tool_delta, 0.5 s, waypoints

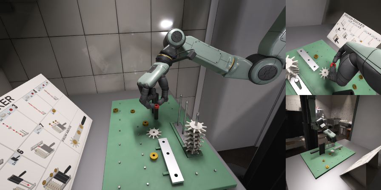R 37 275 429, 9 98 -17, -87 -1 -49, 6, tips 22 37 128, 24 71 131, 8 53 78, -13 50 69. Base. Camera 422, -2 46 89, 100 4 0

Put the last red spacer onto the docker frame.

R632447473501501500494t500502499i500496498m500500500r500500500 B500500500
